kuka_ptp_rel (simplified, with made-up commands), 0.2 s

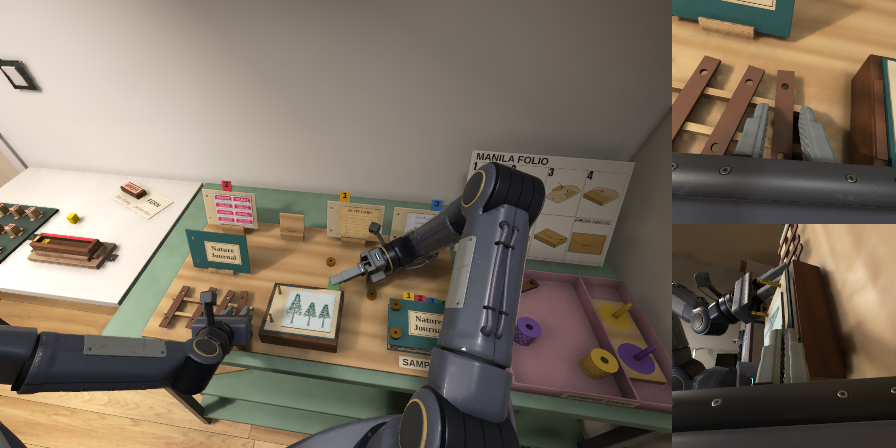R joints 34 51 -1 92 49 81 99, 447 -212 77, 7 98 -20, 34 -21 -92, 1. L joints 12 59 31 126 20 -51 121, 489 21 35, 72 -33 -61, -42 -91 0, 28. Torso joints 496. Base. Camera 47 -34 712, 64 -29 -71, -41 -91 0

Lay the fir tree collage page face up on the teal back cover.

R: GRIP(13.2)
L: GRIP(16.0)
